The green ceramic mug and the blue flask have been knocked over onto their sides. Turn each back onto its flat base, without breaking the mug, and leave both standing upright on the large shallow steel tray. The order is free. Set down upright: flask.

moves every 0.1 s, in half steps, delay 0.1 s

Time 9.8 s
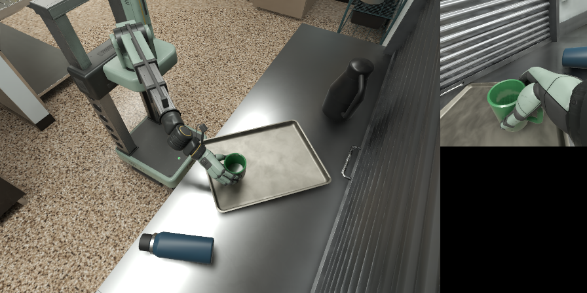C555 R510702366576562520527498404069t515499626i521583625m504583625r488578621e451673404

R508524514477500512500
R504522511482500511500t503526502r500501500
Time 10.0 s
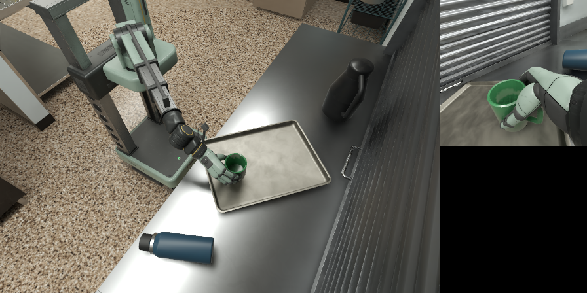C555 R510704367574565516527494404069t515499626i520583625m504583625r488578621e452674406

R503518507
R500514502
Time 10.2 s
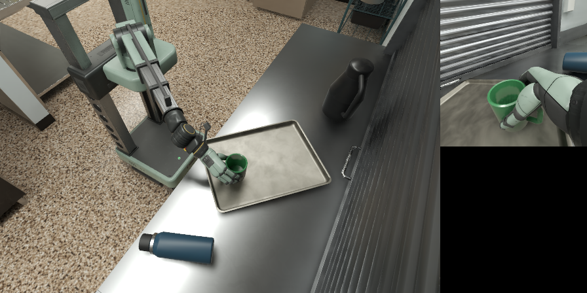C555 R511706368572568513527489404070t516498626i520583625m504583625r488578621e453675409

Rt501526502m500491499r500499500
R500504500
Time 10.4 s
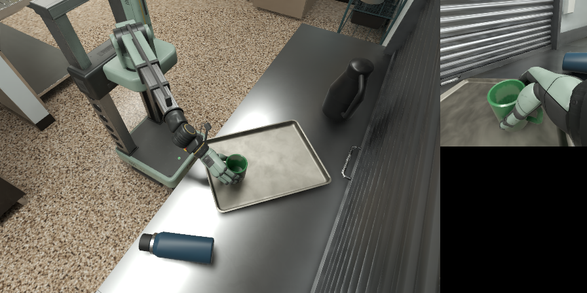C555 R511707368572569512527488404070t516498626i520583626m504583625r488578621e453676410

hold
Rr500501500
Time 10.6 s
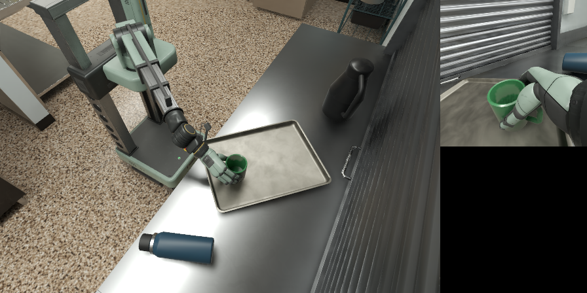C555 R511707368572569512527488404070t516498626i520583626m504583626r488577621e453676410

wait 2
R502504498t500513501i500488499m500495499
Rt500499500i500499500m500499500r500499500
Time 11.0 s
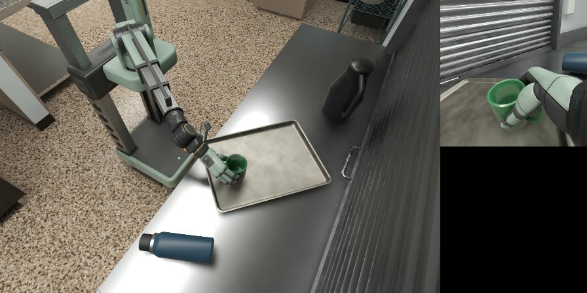C555 R511707368572569511527488404070t516498626i520583626m504583626r488578621e453677410

Ri500501500m500501500r500499500
Rr500501500
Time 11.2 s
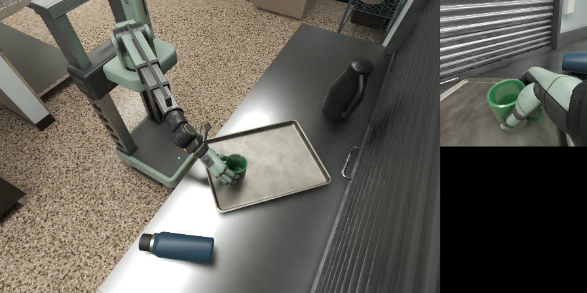C555 R511708368572569511527488404075t516494625i521584626m504584626r488578621e453677410

R502502500500500500500t500502501i500501500m500501500r500502500
Rt500502500i500501500m500501500
Rt499500500i499505500m500505500r500505500
Rt499497499i500512500m500513499r500512500
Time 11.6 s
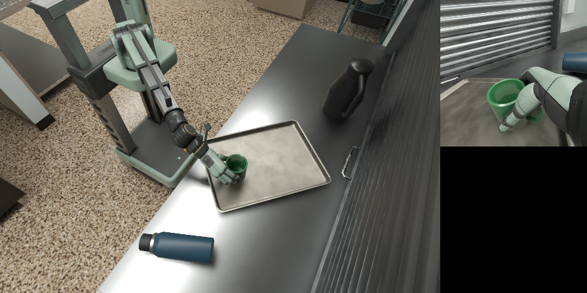C555 R511708368572569511527488404077t516494625i521586626m504586626r488579621e453677410

Rt499493498i500516499m500518499r500518500
Rt499494498i501512499m500516499r500515500
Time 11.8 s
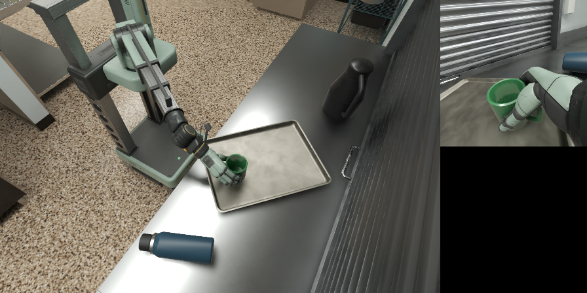C555 R511708368572569511527488404083t516493625i520591626m504591626r488585622e453677410

Rt500497499r500512500
Ri500504499m500503500r500507500
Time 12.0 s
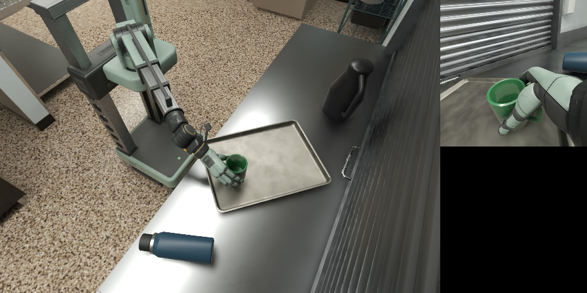C555 R511708368572569511527488404096t515489623i521602625m504604625r488597622e453677410

Rr500507500
hold
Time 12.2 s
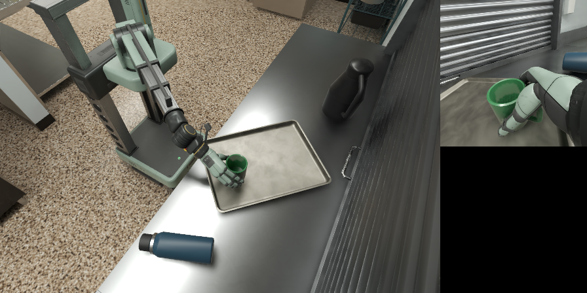C555 R511708368572569511527488404096t515488623i521604625m504607625r488603622e453677410

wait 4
R494494497
R484484497
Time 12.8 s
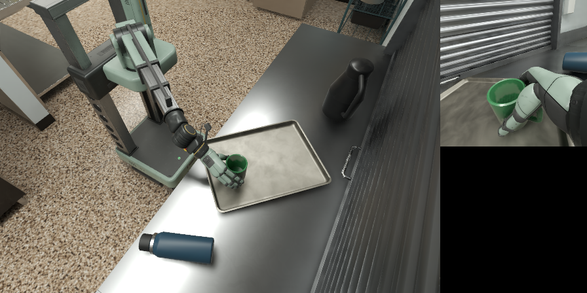C555 R511708368572569511527488404096t515488623i521606624m504607625r488607622e453677410

R465466493
R443444491
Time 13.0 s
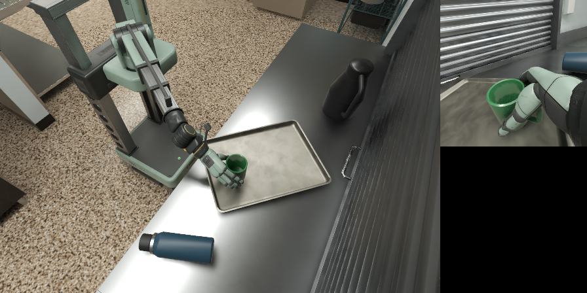C555 R510707368572569511527488404096t515488623i521606624m504607625r488607622e453677410

R425432477502502502500
R412430458503506507500
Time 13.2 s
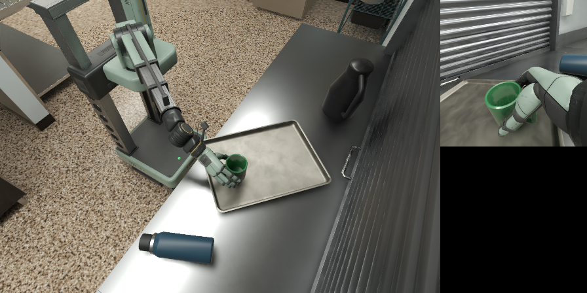C555 R507704367572569511527488404096t515488623i521606624m504607625r488607622e450674409

R410440431504512513500
R412456407502516519500
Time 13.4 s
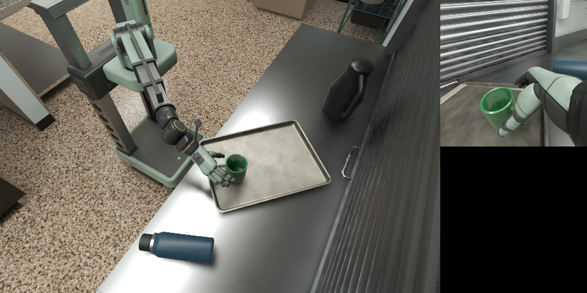C555 R501699365571569511526489404096t515488623i521606624m504607625r488607622e445669408

R417468392503520525500
R421476383503522527500
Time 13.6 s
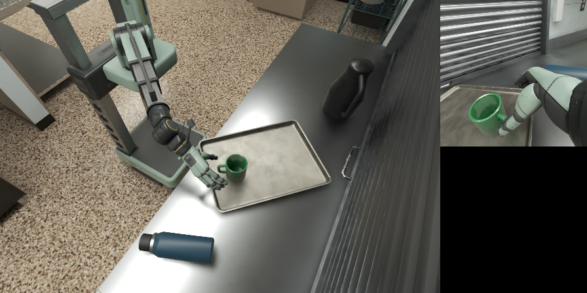C555 R494695359569572509523490403096t515488623i521606624m504607625r488607622e441664404

R424480379505524527500
R424482377505524527500
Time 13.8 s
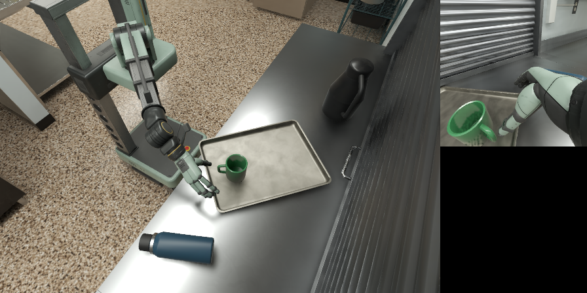C555 R488693351564576507519493402096t515488623i521606624m504607625r488607622e439660397

R424482377504524529500
R424482377504524529500
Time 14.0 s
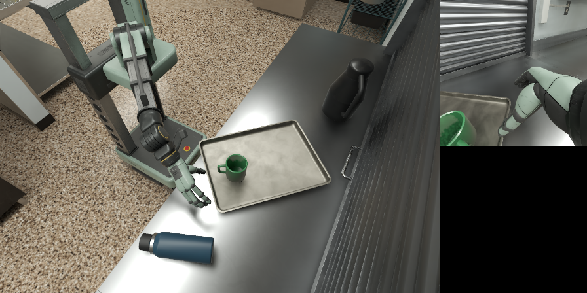C555 R482692342559581504513495401096t515488623i521606624m504607625r488607622e438657390

R424482377504524529500
R426482378504524529500
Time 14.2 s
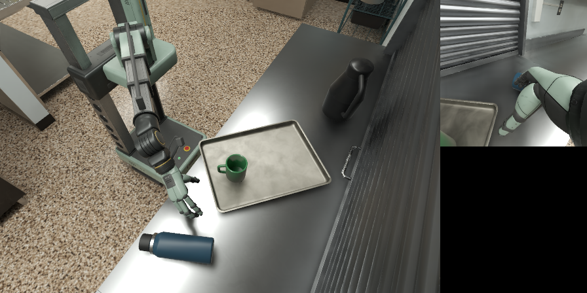C555 R476691332553585502508497400096t515488623i521606624m504607625r488607622e437653383

R426484379503524527500
R429482382503522527500
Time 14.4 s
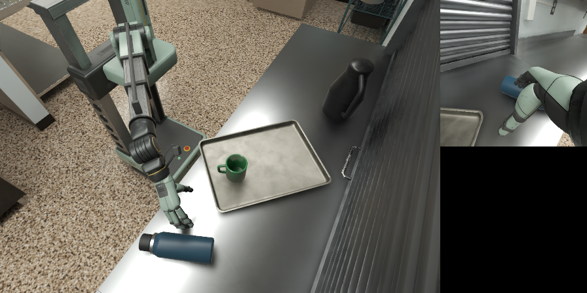C555 R470690323547588500502499400096t515488623i521606624m504607625r488607622e436650375

R435488394503520525500
R449496408502518521500
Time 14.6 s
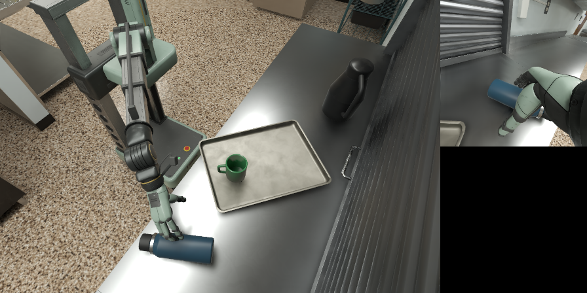C555 R464689314541591498496500400096t515488623i521606624m504607625r488607622e435647367

R463504430503514517500
R477506453
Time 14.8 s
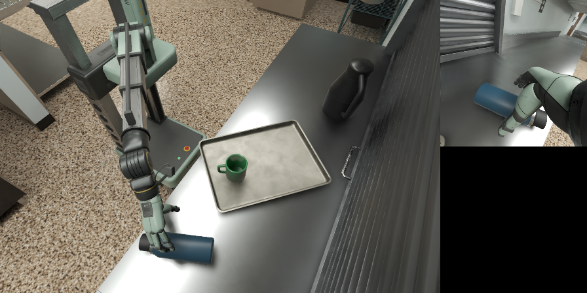C555 R460689306535594497491500400096t515488623i521606624m504607625r488607622e435645360

R487506471500506508500
hold
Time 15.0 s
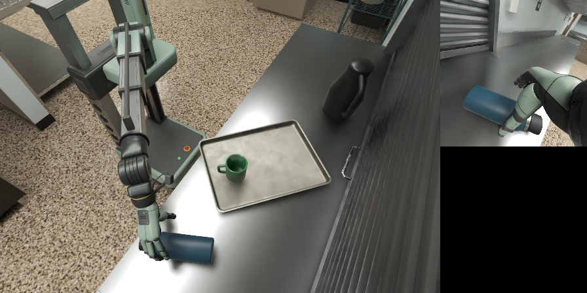C555 R457689302532595496488500401096t515488623i521606624m504607625r488607622e435645355

R499502496
hold
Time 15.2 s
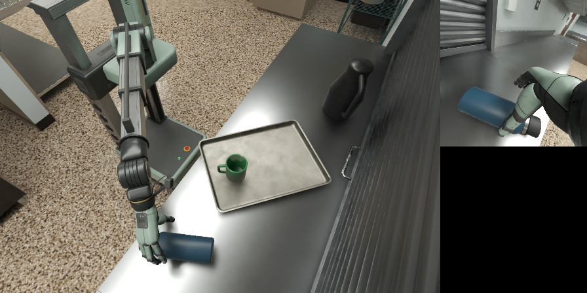C555 R456690300530595496487500401096t515488623i521606624m504607625r488607622e436645354

hold
hold
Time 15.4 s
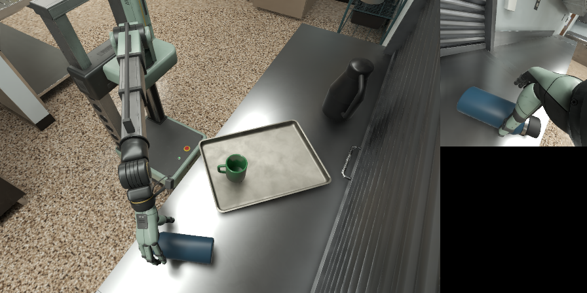C555 R456690300530595496486500401096t515488623i521606624m504607625r488607622e436645354

hold
R502498500
hold
R504496501
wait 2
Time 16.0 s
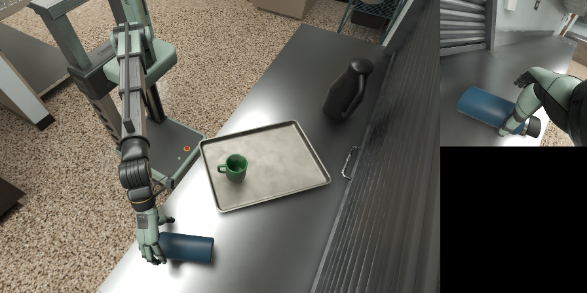C555 R456690300530595496486500401096t515488623i521606624m504607625r488607622e436645354

hold
hold
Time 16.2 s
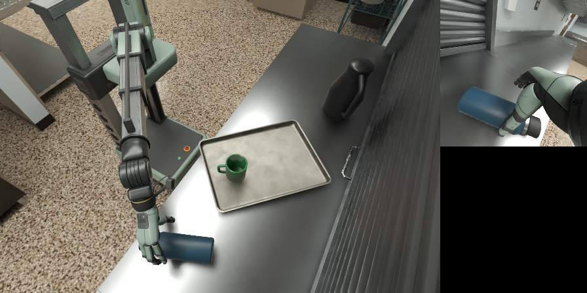C555 R457690300530595496486500401096t515488623i521606624m504607625r488607622e436645354

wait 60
R506520501
R514542503500500498500
R522572500
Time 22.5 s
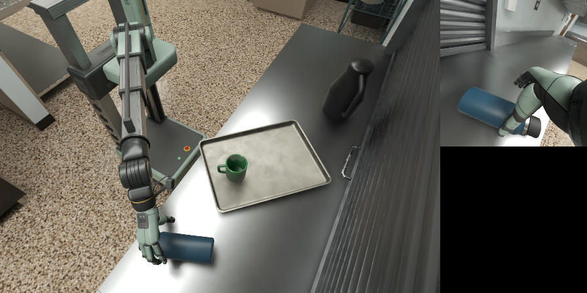C555 R457690300530595496486500401096t515488623i521606624m504607625r488607622e436645354

R531590500
R531594498
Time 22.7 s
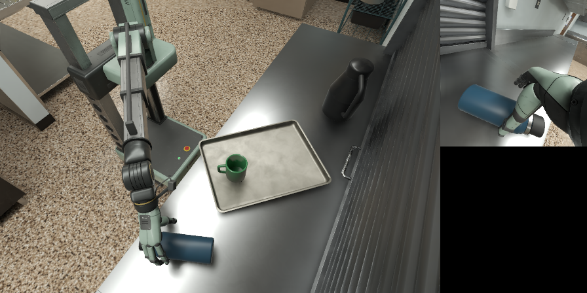C555 R458694300530595496486500401096t515488623i521606624m504607625r488607622e437649354

R529588498
R523570498
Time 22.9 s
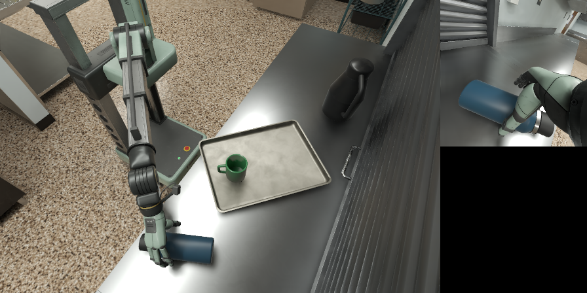C555 R460701300530595496486500401096t515488623i521606624m504607625r488607622e439656354

R518552500
R512532500
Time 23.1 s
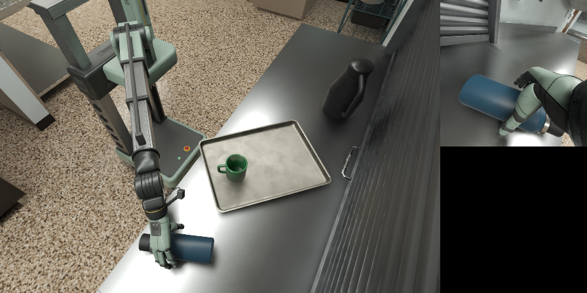C555 R462708300531595496486500401096t515488623i521606624m504607625r488607622e441661354

R506516499
hold
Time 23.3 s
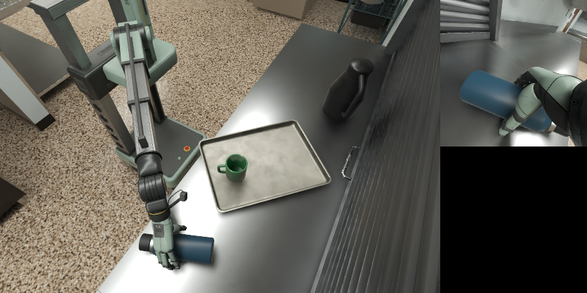C555 R463711300531595496486500401096t515488623i521606624m504607625r488607622e442664354

hold
hold
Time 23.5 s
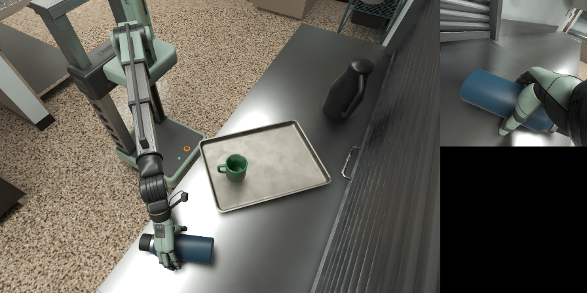C555 R464712300530595496486500401096t515488623i521606624m504607625r488607622e442665354

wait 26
Rt500506501i500494501m500498500r500498500
Rt500509501i500491501m500495500r500495500
Rt500508501i500492501m500494500
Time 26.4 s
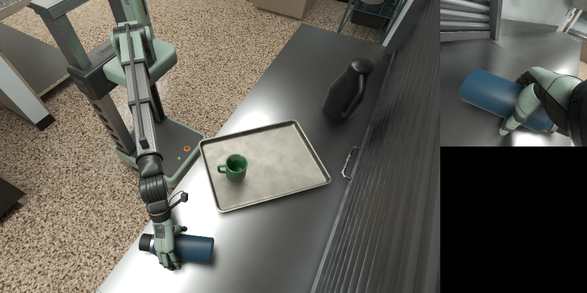C555 R464712300530595496486500401096t515490623i521604624m504606625r488607622e442665354

Rt500506500i500494500m500494500r500496500
Rt500506500i500494500m500494500r500496500
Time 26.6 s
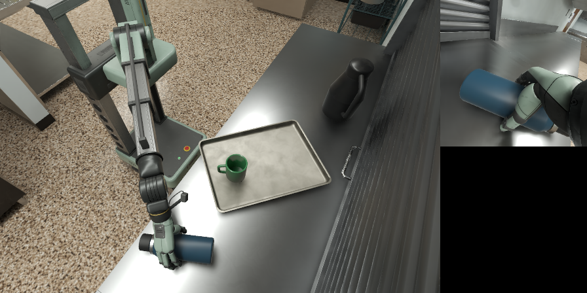C555 R464712299530595496486500401088t515496624i521597625m504602625r488603622e442665354

Rt499505500i500494500m500494500r500496500
Rt500506500i500494500m500494500r500496500
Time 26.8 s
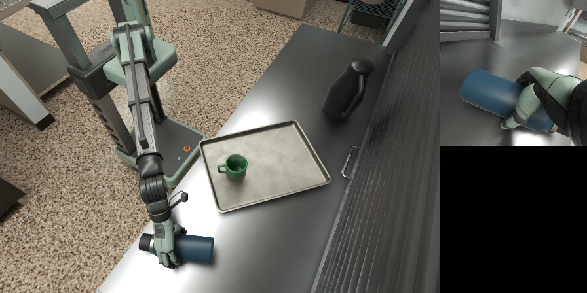C555 R464712300530595496486500401081t515500624i521593625m504598625r488600622e442665354

Rt500502500i500499500m500495500r500496500
Rm500495500r500496500
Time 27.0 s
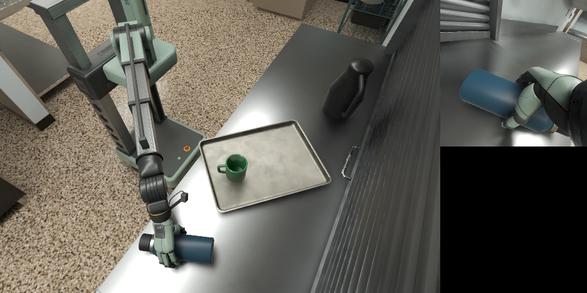C555 R464712299530595496486500401077t515501624i521592625m504594625r488598622e442665354

Rm500495500r500496500
Rt500503500i500498500m500500501r500495500
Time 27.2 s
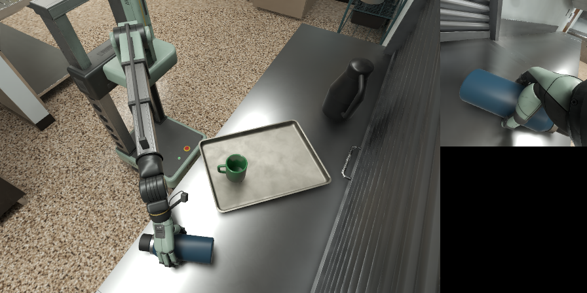C555 R464712299530595496486500401076t515501624i521592625m504591625r488595622e442665354

Rt500515501i500491501m500497500r500493500
Rt501529498i500484500m500493499r500493500
